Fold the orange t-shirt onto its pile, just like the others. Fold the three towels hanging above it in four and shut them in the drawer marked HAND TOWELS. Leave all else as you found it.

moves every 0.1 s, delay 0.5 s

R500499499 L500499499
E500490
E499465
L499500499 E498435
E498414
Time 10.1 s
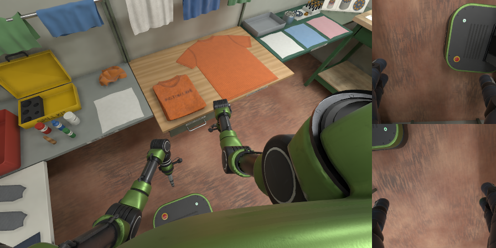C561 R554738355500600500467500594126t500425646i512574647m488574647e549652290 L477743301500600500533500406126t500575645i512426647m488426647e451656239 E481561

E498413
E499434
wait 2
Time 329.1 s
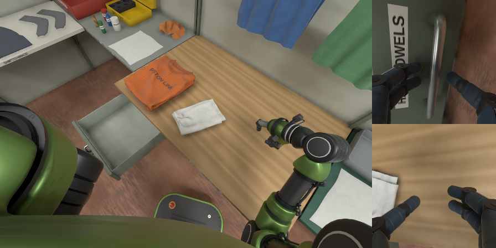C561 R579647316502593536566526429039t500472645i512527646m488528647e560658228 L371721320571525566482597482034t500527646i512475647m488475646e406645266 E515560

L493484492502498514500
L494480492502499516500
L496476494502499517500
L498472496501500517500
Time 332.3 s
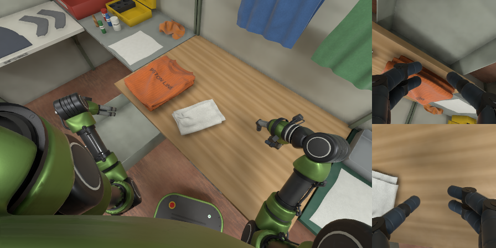C561 R578647316502593536566526429039t500472645i512527646m488528647e560658228 L414661354533584544408519533035t500527646i512475647m488475646e447658261 E515560

L551496501500511506500
L551496499501511506500
L551497497501512506500
L550497496501512505500
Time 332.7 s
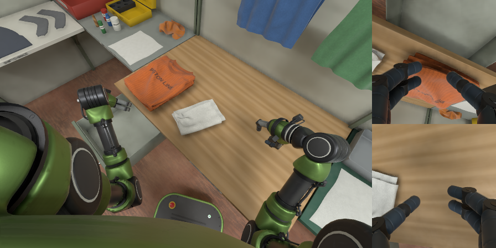C561 R578647316502593536566526429039t500472645i512527646m488528647e560658228 L431659361531587539412511546035t500527646i512475647m488475646e449658263 E515560

L550497495501511505500
L550498494501511506500
L551498493501511506500
L551498492501511506500
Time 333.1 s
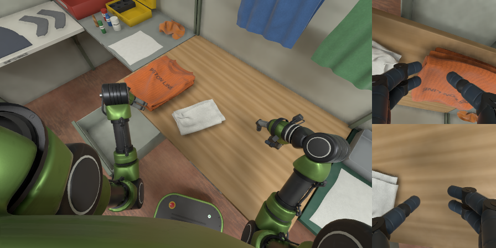C561 R578647316502593536566526429039t500472645i512527646m488528647e560658228 L449657362529589535418504557035t500527646i512475647m488475646e451658263 E515560

L550499492501511506500
L550500491501510507500
L550502490501510507500
L549504488501510507500
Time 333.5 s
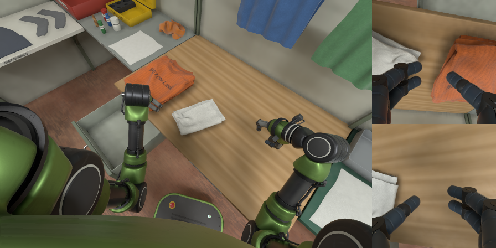C561 R578647316502593536566526429039t500472645i512527646m488528647e560658228 L467657360526591532427497568035t500527646i512475647m488475646e453658262 E515560

L549506487501510507500t500501500i500499500m500499500
L548509486501509508500
L548511485501509509500i500498500m500498500
L545513486501508511500t500501500
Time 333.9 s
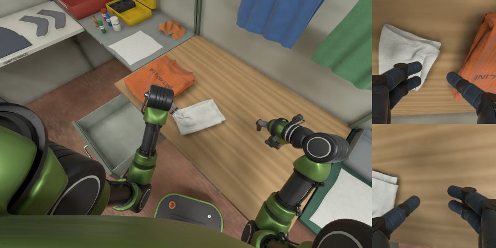C561 R578647316502593536566526429039t500472645i512527646m488528647e560658228 L483657358523593530436491576035t500527646i512475647m488475646e456658264 E515560

L542516487501506513500t500501500
L535518490501504513500t500502500i500499500m500499500
L527519492501503512500i500499500m500499500
L519518494500502511500m500499500
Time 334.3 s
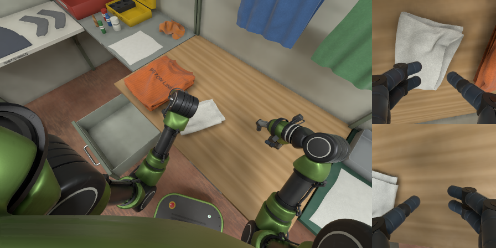C561 R578647316502593536566526429039t500472645i512527646m488528647e560658228 L502659354516594529448484584036t500527646i512474647m488474646e460657265 E515560

L513516496500501510500t500501500i500499500m500499500
L509513497500501508500m500499500
L506511498500501506500
L504508498500500505500
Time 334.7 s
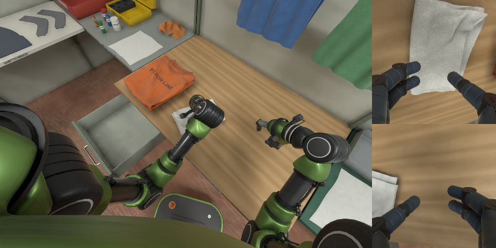C561 R578647316502593536566526429039t500472645i512527646m488528647e559658228 L517665349504596529458475587038t500528646i512473647m488473647e466656267 E515560

L502505499
hold
hold
L499500499
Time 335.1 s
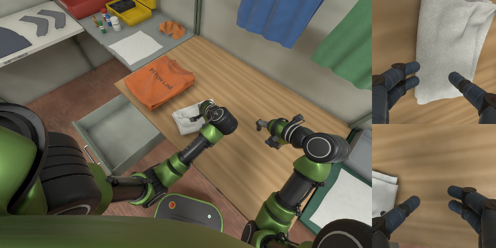C561 R578647316502593536566526429039t500472645i512527646m488528647e559658228 L523671348492595529463470588041t500530646i512472647m488472647e470655268 E515560

hold
hold
hold
hold
